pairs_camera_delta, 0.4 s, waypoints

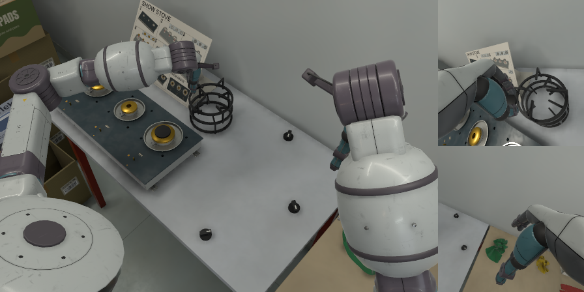R 280 -4 775, -1 62 78, 77 -49 40, 119, tips 21 -14 152, 30 130 154, 6 130 155. L -92 -226 1413, -1 59 81, 3 81 -59, 25, tips 21 -31 153, 31 -76 155, 6 -78 154. Base. Camera 1183, 1 -62 -78

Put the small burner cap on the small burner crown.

R: position x=+0 y=+1 z=+0 rotation rx=-0.1 ry=+0.0 rz=+0.0 thumb thumb_x=+0 thumb_y=+0 thumb_z=+0 index index_x=+0 index_y=+0 index_z=+0 middle middle_x=+0 middle_y=+0 middle_z=+0 | L: position x=-167 y=+19 z=+23 rotation rx=+0.0 ry=+1.9 rz=+2.3 grip=-14 thumb thumb_x=+2 thumb_y=-13 thumb_z=-3 index index_x=-1 index_y=+9 index_z=-3 middle middle_x=+0 middle_y=+2 middle_z=+0 | base forward=+0 left=+0 turn_left=+0.0
